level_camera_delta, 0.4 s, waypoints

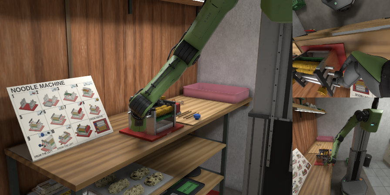R -31 365 1224, -13 0 99, 0 100 0, 7, tips 15 31 124, 15 61 125, 7 45 63, -10 43 57. Base. Camera 469, 0 22 98, 100 0 0

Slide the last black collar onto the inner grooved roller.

R507500509501500502493t502509498i501491497m500500500r500500500 B500500500
